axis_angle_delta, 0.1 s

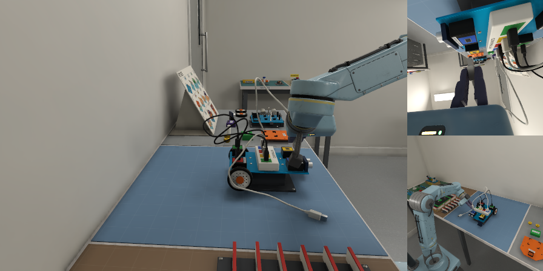R 455 -85 145, 0 -76 -65, 100 2 -2, 11. Base. Camera 609 675 376, 9 -95 -29, -100 -9 -1

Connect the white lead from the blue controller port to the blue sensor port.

position: 0.0 0.0 -0.3; rotation: 0.04 -0.68 -0.73 2.1; gripper: 0.0
